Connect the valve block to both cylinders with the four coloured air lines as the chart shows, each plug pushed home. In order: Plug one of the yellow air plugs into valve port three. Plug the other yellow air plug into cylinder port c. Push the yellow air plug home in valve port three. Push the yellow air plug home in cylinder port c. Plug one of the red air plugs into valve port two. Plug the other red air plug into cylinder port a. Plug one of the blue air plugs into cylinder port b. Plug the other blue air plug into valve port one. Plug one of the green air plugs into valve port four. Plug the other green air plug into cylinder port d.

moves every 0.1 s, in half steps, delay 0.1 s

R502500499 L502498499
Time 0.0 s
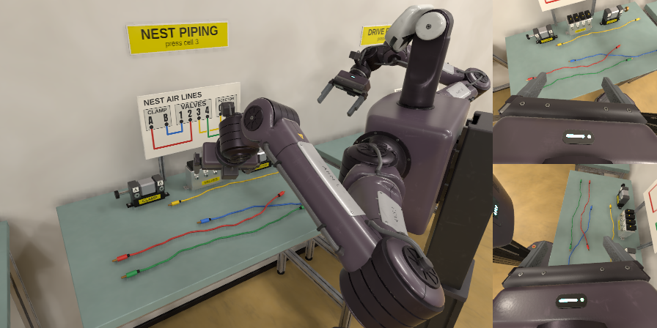C527 R570588522439566455432486572110e685570531 L484596427480568571598509518110e541580323

R502496499 L502496499
R502486499e500488500 L502486499e500488500
R502474499e500474500 L502474499e500474500
R503462498e499466503 L503464498e498466501
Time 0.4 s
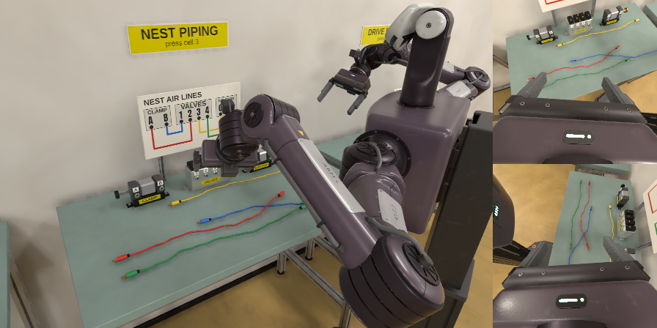C527 R570585522439566455432486572110e685568531 L484593427480568571598509518110e541577323

R503454498e498460504 L503454498e498460501
R502450499e498458504 L502448499e496456500
R502456499e498462504 L502456499e496462500
R502462499e499464503 L502462499e498464501
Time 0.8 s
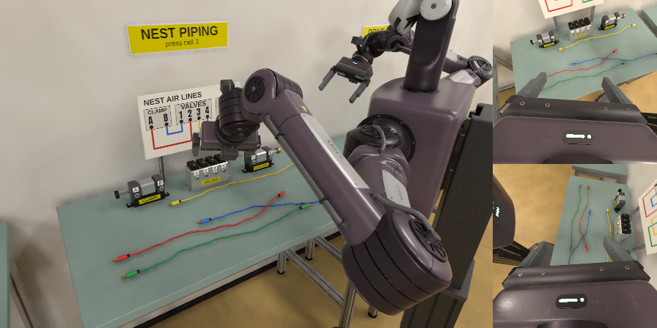C527 R570575522439566455432486572110e684559532 L484583427480568571598509518110e540568324

R502462499e500462500 L502460499e500462500
R503466498e500466500 L502466499e500464500
R503464498e500466500 L503464498e500466500
R502466499e500466500 L503466498e500466500
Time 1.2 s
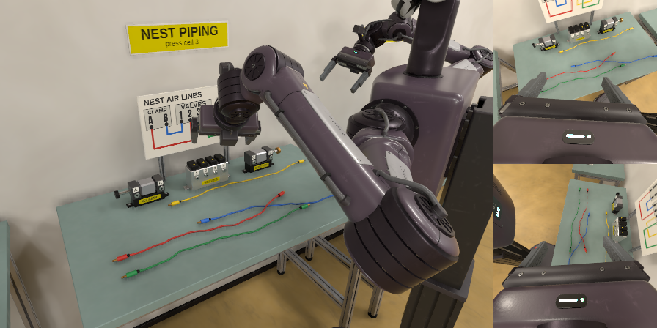C527 R570567522439566455432486572110e684551532 L484575427480568571598509518110e540560324

R502468499e498468501 L502468499e500468500
R502470499e498470501 L502470499e500470500
R502470499e500470500 L502470499e498470501
R503470498e500470500 L502470499e500470500
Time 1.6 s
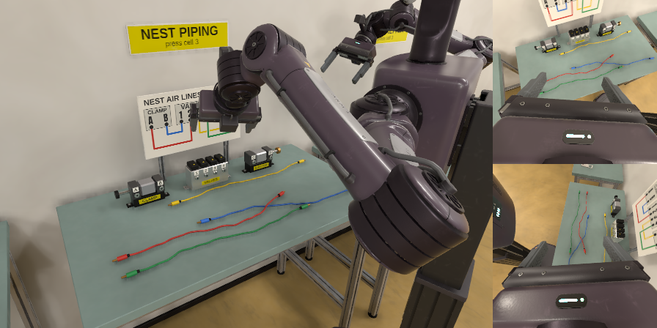C527 R570560522439566455432486572110e684544532 L484568427480568571598509518110e540553324

R503466498e501466502 L502464499e498466501
R502462499e500460500 L503460498e500462500
R502464499e500462500 L503464498e500464500
R503464498e498466501 L502466499e500464500
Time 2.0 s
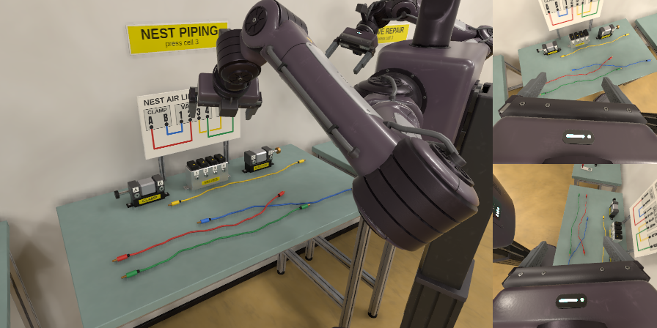C527 R570552522439566455432486572110e684536532 L484560427480568571598509518110e540545324

R503466498e500466500 L502466499e500464500
R502474499e502462496 L502474499e506464499
R502486499e502474496 L503486498e506476499
hold
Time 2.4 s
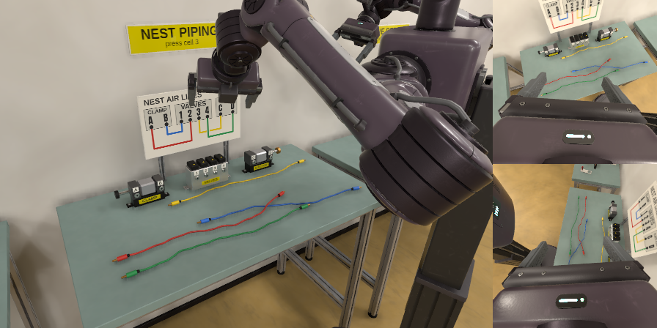C527 R570547522440566455432486572110e685529531 L484555427481568571598509518110e541538323

L502498499
hold
hold
hold
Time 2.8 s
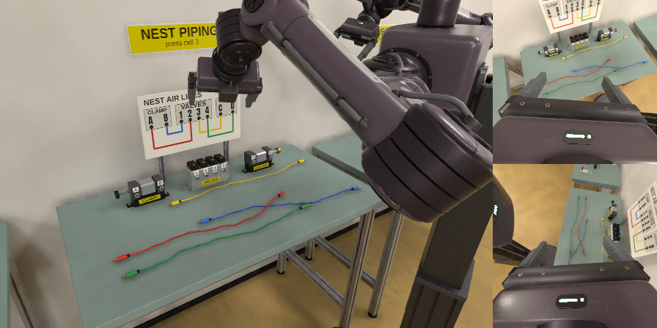C527 R570547522439566455432486572110e685529531 L484555427480568571598509518110e541538323

B502503497
B507511490
B514521480
B521531470
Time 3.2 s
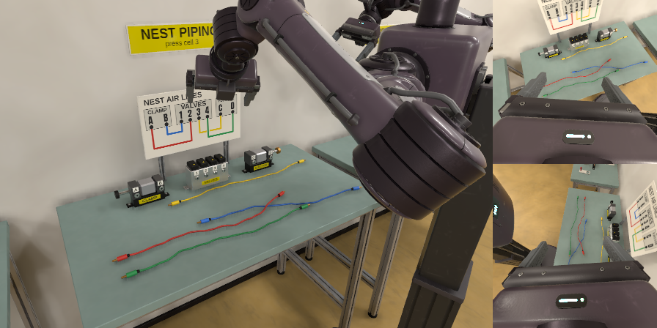C527 R570547522438565457434486574110e682529527 L481554429482568571598510515110e533538324

B527539462
B532545457
B534549453
B535550451
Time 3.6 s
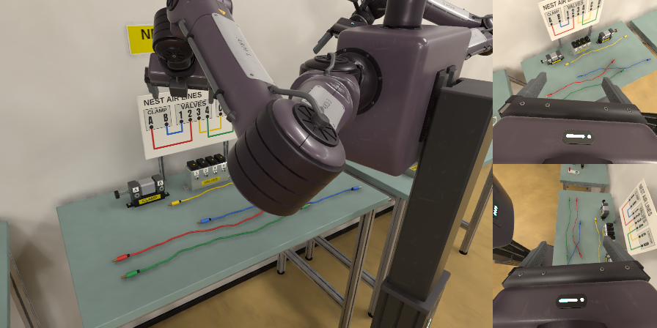C527 R557547518433566466445486582110e671529509 L456555438492568573600509502110e496538327

B535549452
B533546455
B529541460
B524535466
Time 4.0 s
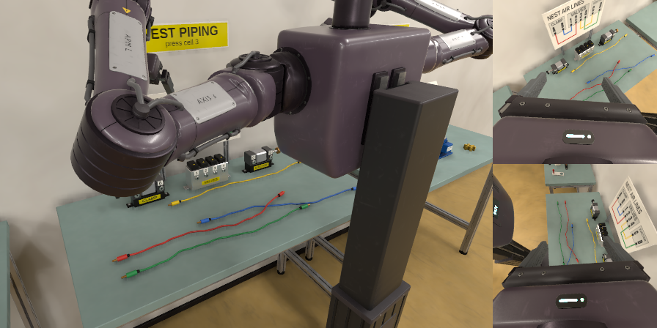C527 R544547517429566475457486589110e658529492 L434555452503568573599509488110e458538336

B518527474
B511517484
B504506494
hold
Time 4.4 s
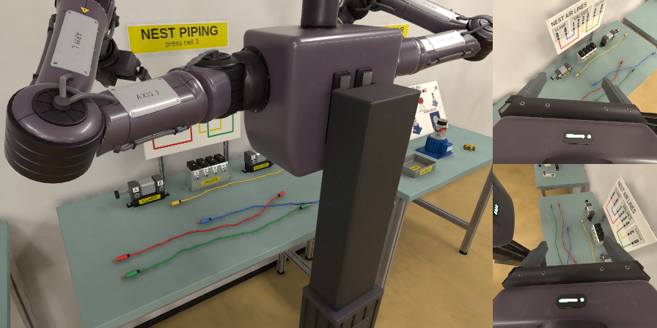C527 R540546517428566480462486591110e652529484 L425555458507568573598509483110e444539341

hold
hold
hold
hold
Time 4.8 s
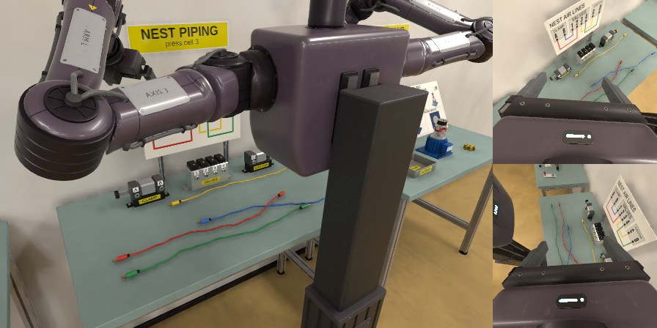C527 R542547517427566479462486591110e652529486 L428555458506568573598510483110e445538341

hold
hold
hold
hold
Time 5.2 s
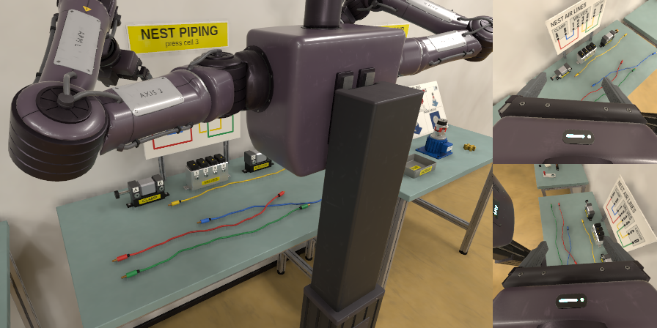C527 R541547517428566479461486591110e652529486 L427555458507568573598509483110e445538341

R504510507498508501460 L500508504499494498460
R501524518497518499460 L494520513498488497460
R499536526495526499460 L488530519496480498460
R501544532493532500500 L484536524495474496460
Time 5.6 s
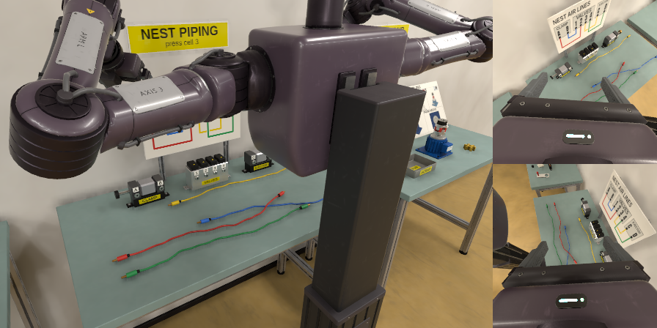C527 R541552521426566487473489596107e653528482 L425559461501569572599507492092e443538343

R503548536493536500460 L486540527494472494460
R505548535495536499460 L486542527494472494460
R506546536495536499460 L485542525495472496464
R505546535493536500463 L485542525493470497500
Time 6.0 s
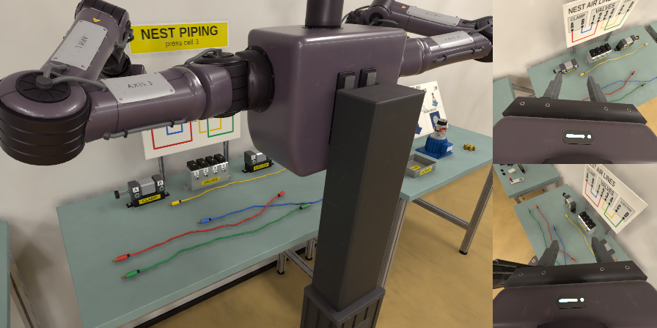C527 R541562530425566504500494600050e653528478 L422569468489573568599503513035e435536348

R505548535493536500500 L486542527493470497500
R506548536493536497500 L488542526495472496500
R506548536495536499500e498514515 L488542523495472496500
R506548534495536499500e503540524 L489542525495470496500
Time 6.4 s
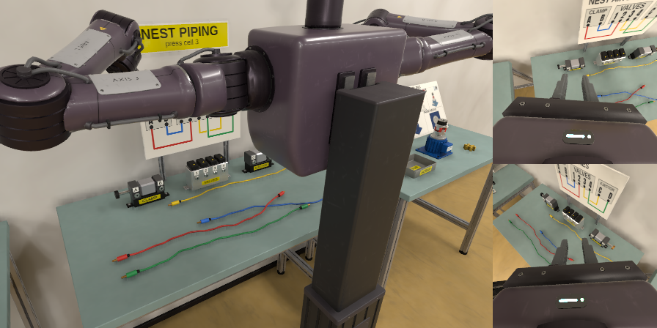C527 R542574538429567520527500596027e653528479 L418579474477576561594501535028e425537360

R506546534495536499500e499536529 L492542526495470496500
R507546535493536500500e494518529 L492542526495472496500
R509548534493536500500 L493542523495472496500
R508548533495536499500 L495542522495470496500
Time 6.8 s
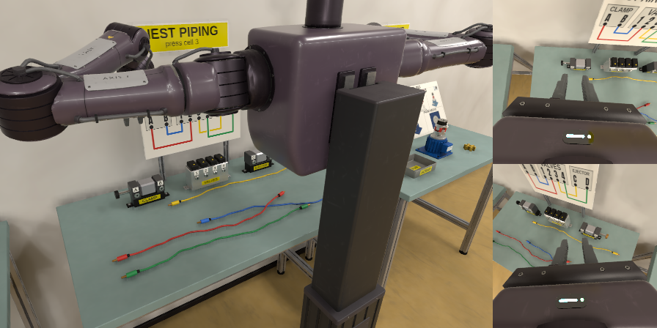C527 R543585546437569535553505585027e653533485 L416588480467579551584499555028e416540375

R507548531493536497500 L496542524495470496500
R506546534492536498500 L497544523497472495500e481514577
R506548534493536500500 L498544524497472495500e486500577
R508548533495534499500 L500542523497470495500e487484578
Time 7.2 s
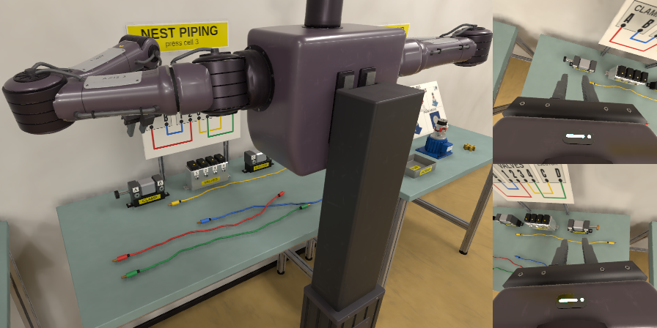C527 R545596554450572547574509566027e649535494 L415599486460582540569498572028e412543392

R510546532495534499500 L504542521497470495500e495474580
R509548530493536500500 L502542520495472496500e495474580
R509548530495536499500 L505544520495472496500e501478583
R509548530495536499500 L506544522498470497500e508484582
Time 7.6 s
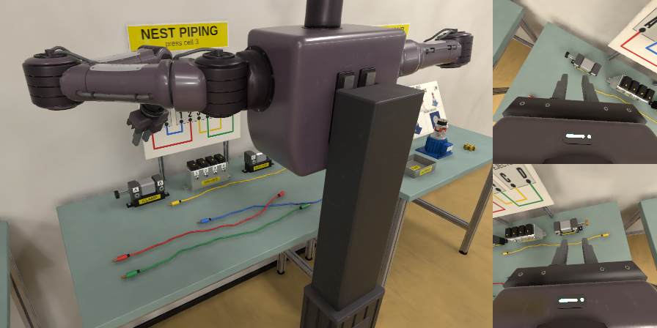C527 R547607562464575555589511543027e644539505 L416609492455585528551498586028e411538410

R507546531493536500500 L508542521498470497500e512486582
R509546530492536498500 L510542520498472497500e516488577
R508548528493536497500 L514544519498472497500e522488578
R508548528495534499500 L519546519500470496500e526490578
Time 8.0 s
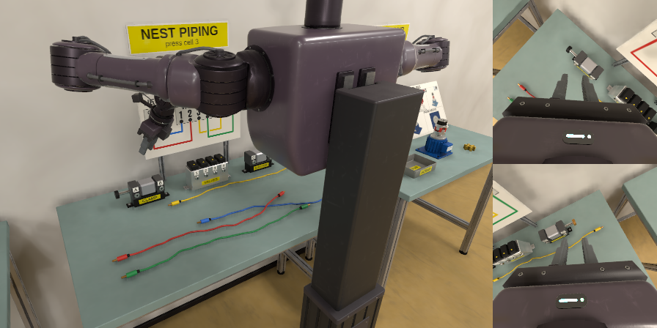C527 R548618569481579558598511516027e635545516 L418619497453587516530499595028e414535427

R508548528493534500500 L520544521501470497500e533490581
R508546528493536500500 L521544520501470497500e538488578
R509548527493536497500 L525544518499472498500e543492575
R508546525493536497500 L528544518499472498500e548502576
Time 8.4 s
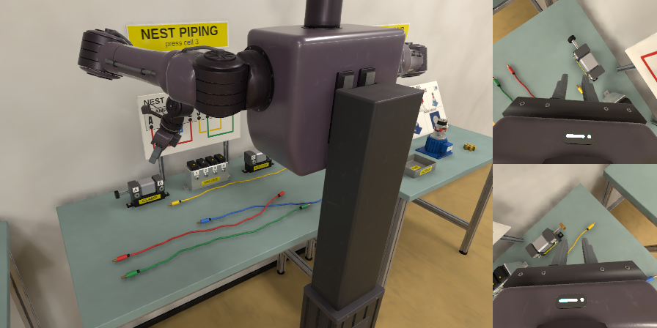C527 R550629577498582557599511489027e624551525 L423630502452588504507499600028e423533444

R506546525493536500500 L530544519501470497500e553502573
R507546526493536500500 L530546519501470497500e552516562
R508546525495536499500 L531544516501472497500
R506546525495534499500 L531544516501472497500
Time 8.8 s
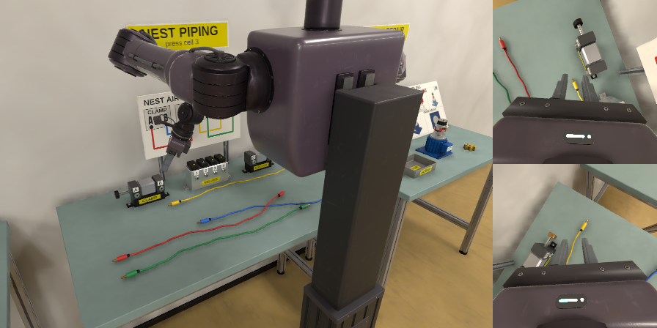C527 R552641583513585551592509461027e612558531 L430640507454588493484499599028e433537458

R505546523492534498500 L530546519502470499500
R505546523492536498500 L532548518502470499500
R507546524495536499500 L531548516501472497500
R509546523495536499500 L527548514501472497500
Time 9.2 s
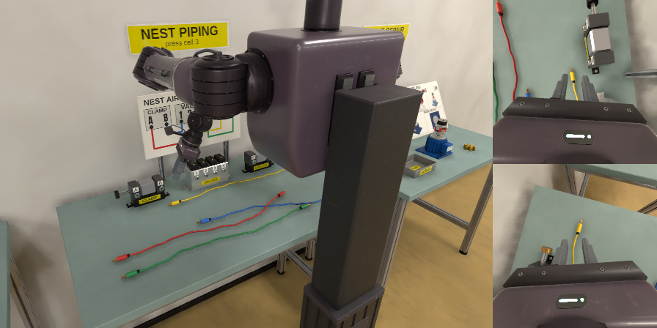C527 R553652589527587540578505437027e599564534 L437651511458589483462500592028e444548466

R511546519493534500500 L520550509502472499500
R511546514493532500500 L511550503502476499500
R512536509495528499500 L501540495502484499500
R511524503497520499500 L495526491502492499500
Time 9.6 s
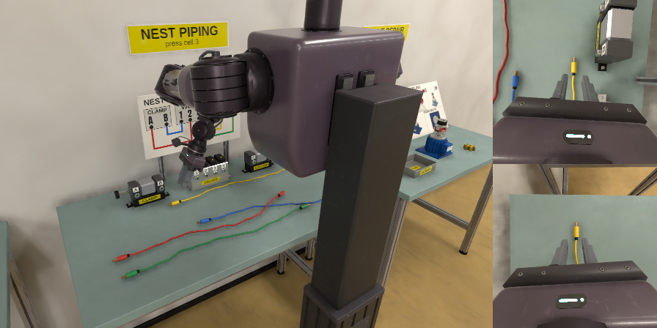C527 R556662594536589527560500420027e586570534 L440662513462590476446500584028e453559470

R506510499 L496510493500496500500
L500500496
hold
hold
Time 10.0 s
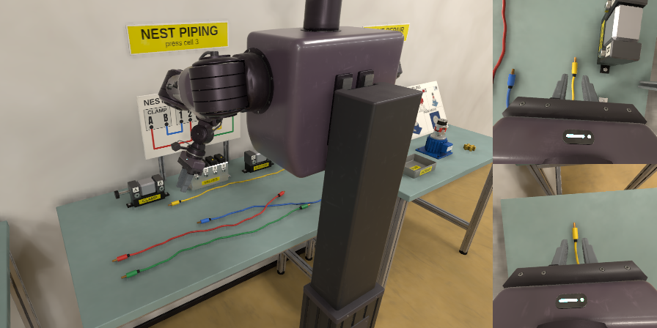C527 R557664594537589526557500418027e585570534 L439664513463589475444500583028e454560470

hold
hold
L498498492
R499494494
L500498493
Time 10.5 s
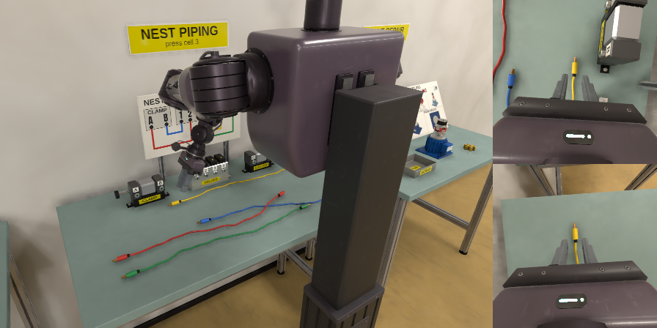C527 R557664594537589526557500418027e585570534 L439664512463589475444500583028e453560470

hold
hold
R502508499500502500500 L494508494
R505520501 L489520490
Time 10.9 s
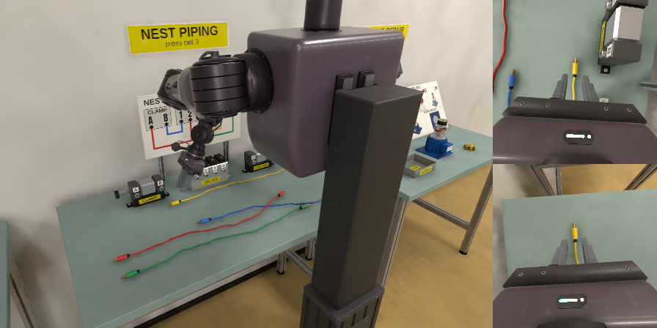C527 R557664594537589526557500418027e584571534 L439664512463590475444500583028e454560469

R511530503 L487530487502498499500
R512534504 L486534488
R512530504 L487534487
R512526504 L488528488
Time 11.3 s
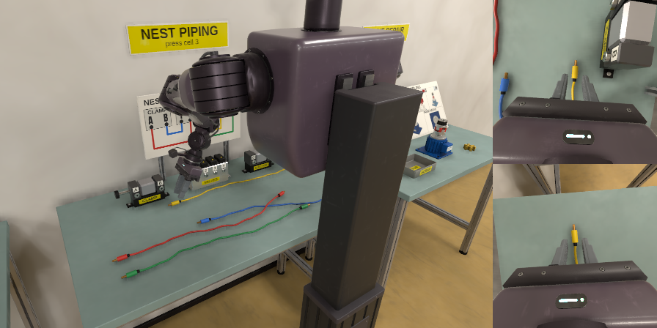C527 R559671595537589525556500417027e582573533 L436671511464590475443500582028e455565468

R511522503 L491522489
R507516500 L492516491
R504506500502500499500 L495508491
hold
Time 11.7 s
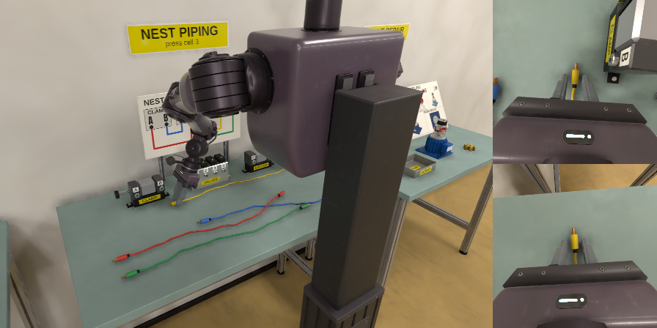C527 R561676597538589525556500417027e580575532 L434676509464590475443500582028e456568468

hold
R500496496500500500473 L500496496500500500473
hold
hold
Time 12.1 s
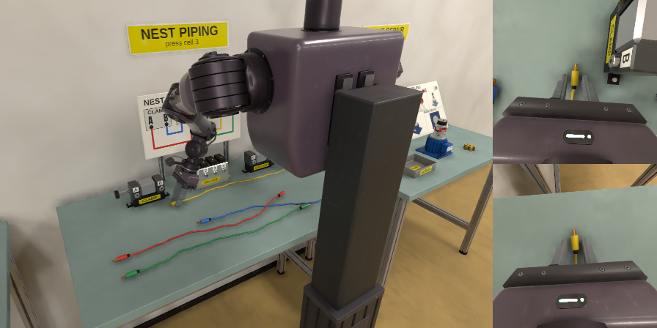C527 R561676597538589525556500417027e580575532 L434676509463590475443500583027e456568468

hold
hold
hold
hold
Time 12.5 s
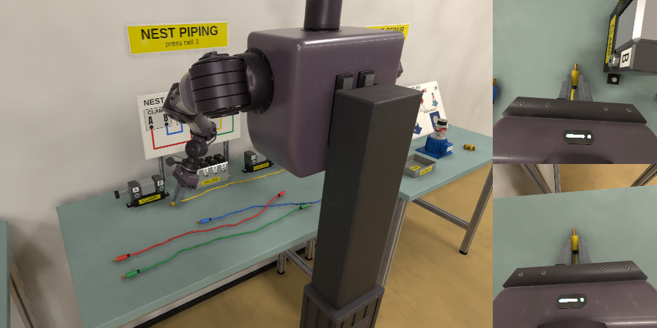C527 R561676597538589525556500417012e580575532 L434676509463590475444500583012e456568468

hold
hold
hold
R501496495 L500498493
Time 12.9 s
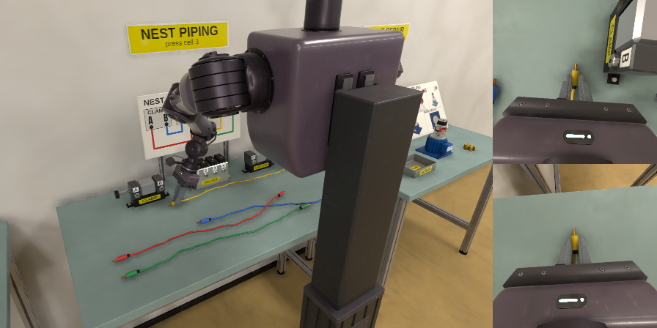C527 R561676597538589525556500417012e580575532 L434676509463590475444500583012e456568468

hold
hold
hold
R503482486501496502500 L505482490500502500500
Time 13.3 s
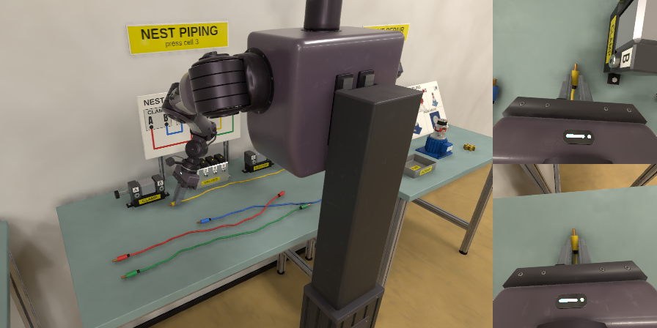C527 R561676597538589525556500417012e580575532 L434676509464590475444500583012e456568468

R506464475501494502500 L511464484502506499500
R512444465501490502500 L520440479503512498500
R512428455501486502500 L528422473502516499500
R508420448499482503500 L533416478503522498500
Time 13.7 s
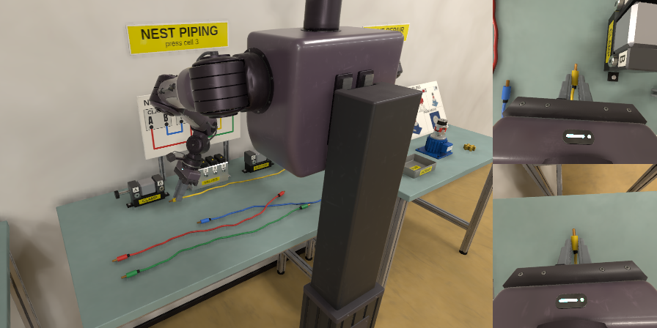C527 R563667591535589529561501421012e597570533 L437666506462590479449499586012e443557464

R499420444500476504500 L538422486505530497500e468430489
R486432450500470504500 L539436495504534500500e488428500
R478448455500466504500 L537452503504536500500e497446502
R467460461500464507500 L535466512506536499500e497466499
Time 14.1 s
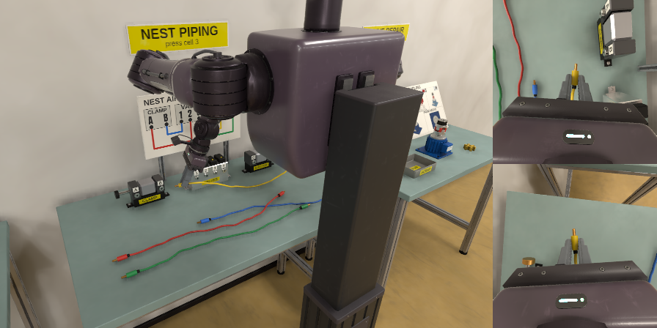C527 R561651580525590536576504435012e611563530 L446651504459591492471495596012e438543462

R460468466500464507500 L533472515506536499500e500472500
R458476469501464506500 L531480516506536499500
R457482472501464506500 L530484519508536498500
R456486470501464506500 L531488521508536498500
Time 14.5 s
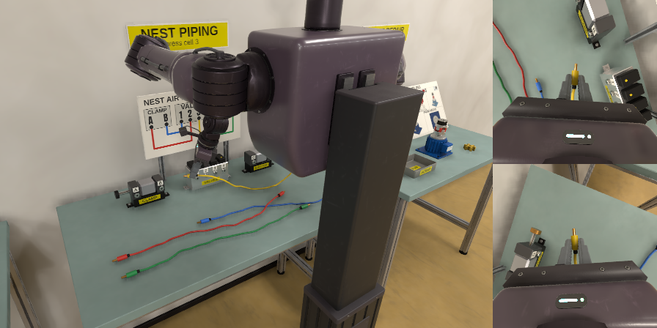C527 R553645574510591541591509459012e616559528 L453645509460591508499491600012e437537462

R455488471502464508500 L532488522506536499500e493498492
R456488473502464508500 L532490522506536499500
R456488473501464506500 L532490522508536498500
R455490471500464507500 L532488522508536498500
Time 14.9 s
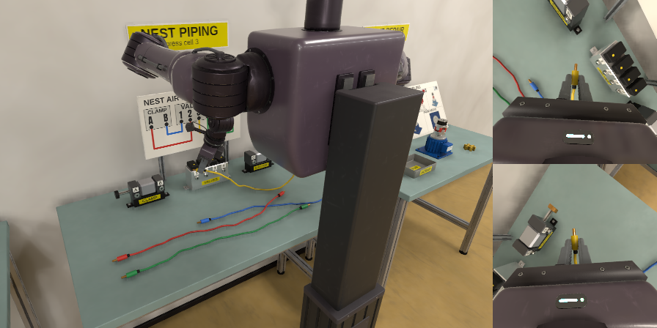C527 R543643568493590543598514486012e619558527 L460643514466591523526485595012e436536461

R455490471500464507500 L531490521506536499500
R453492472502464508500 L531494521506536499500
R453498472502464508500 L532498522508536498500
R452506475501464506500 L530506526508536498500
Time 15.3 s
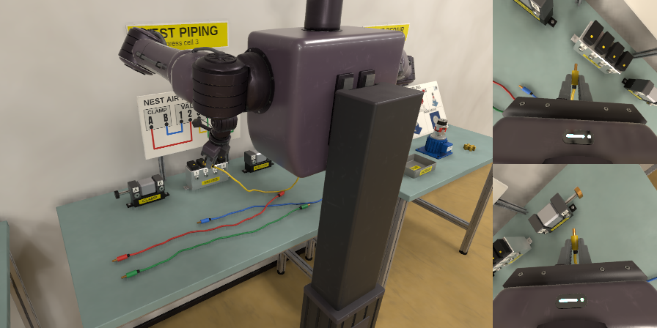C527 R533641562477589539597519513012e621558526 L468641520476590536552480583012e435534459

R450516479501466506500 L528516527506536499500
R450536483501466509500 L526534531506536499500
R451554488501468509500e475522508 L522552536508534498500e498546501
R456566496501474506500 L515568536506528499500e490574495
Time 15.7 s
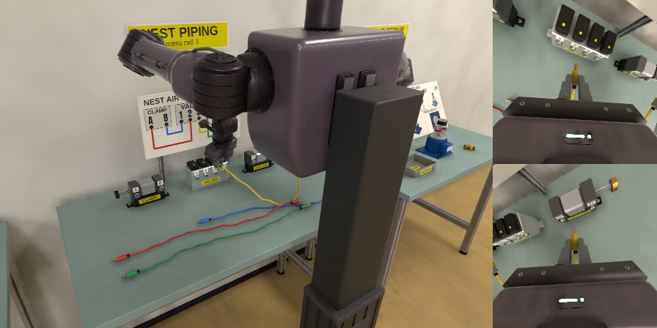C527 R522648559463587532589524539012e618562527 L474647527488588546572476565012e435539460

R463574504502480503500 L503578531504522500500e498588492
R474562504501486502500 L499564522503514498500e499568491
R485540502501492502500 L499542510503508498500e502552492
R495518499 L499520503e501530495
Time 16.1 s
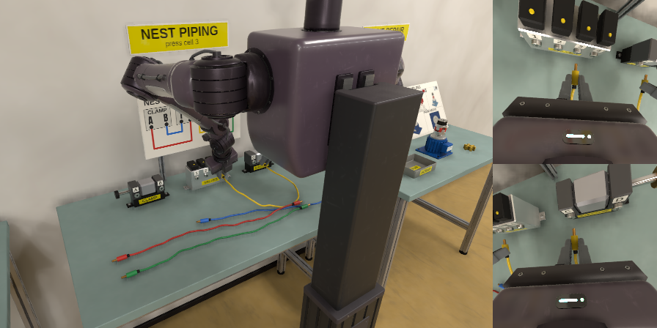C527 R514662560457586527582525551012e611568528 L475662534496587550581474553012e435554458

hold
hold
R501500497
hold
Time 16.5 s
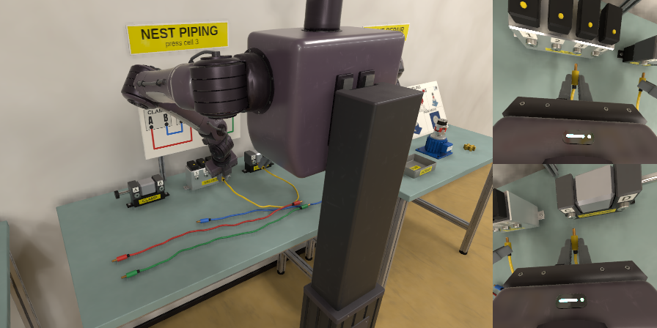C527 R514664560456586527582526552012e611568528 L475664534496586550581473552012e435555458

R499498498
hold
R500498500 L499500498
hold
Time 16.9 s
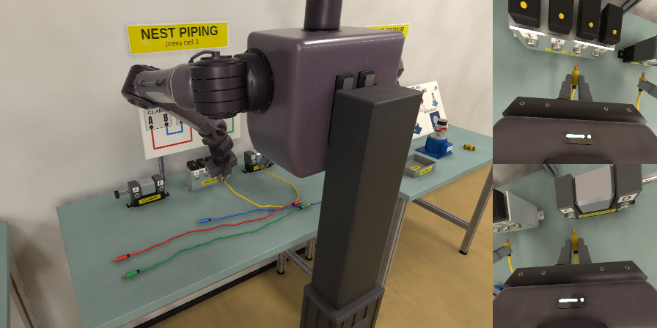C527 R514664560456586527582526552012e611568528 L475664535496586550581473552012e435555458

R499498498
hold
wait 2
R494498501497498499500 L496496505
R487498506496496498500 L493494511
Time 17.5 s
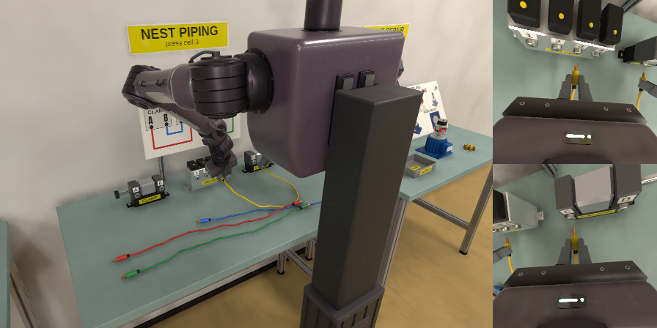C527 R514664560456586526582526552012e610568528 L475664535496586550581473552012e435555458

R485498509496498498500 L491496512
R488498512 L490498511
R491498512 L490498511
R490496511 L492498510
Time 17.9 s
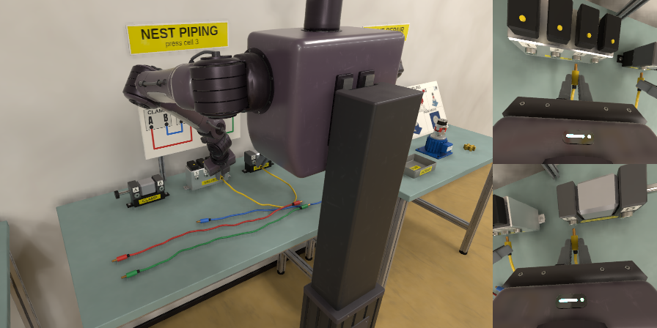C527 R511664563457587524581526552012e607569530 L473664538496586550581473552012e436555458

R490496511 L492498510
R489496513 L489496513501500502500
R487498517 L487496517
R485498521 L483498522
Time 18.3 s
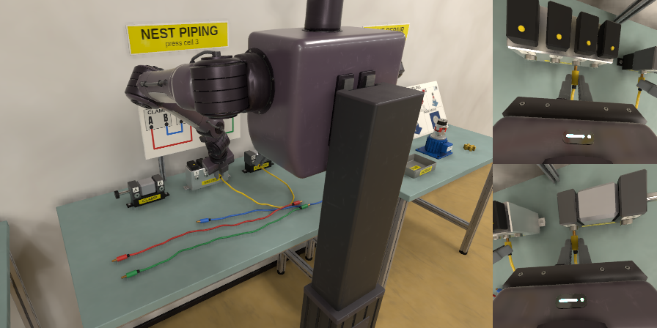C527 R509664566457587523581526552012e604569530 L472664540496587549581474552012e437556459

R485498521 L483498522
R481498523 L482498525
R481498523 L482496525
R488498514 L487496517
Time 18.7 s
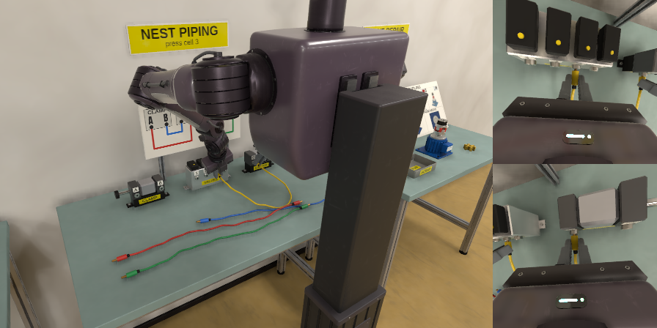C527 R509664567458588522581526552012e602570531 L471664542497587549581474552012e438556460

R494498506 L496496505
R501498495 L501496495
R502498492 L503496493
hold
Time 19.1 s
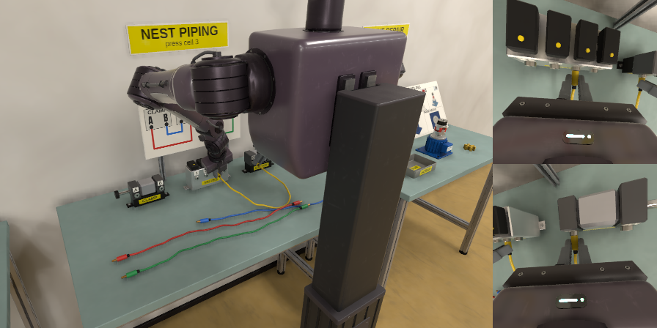C527 R509664567457587523581526552012e604570531 L471664542496587550581474552012e436556459

L501496495
hold
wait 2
R501496495500500500510 L501496495500500500510
hold
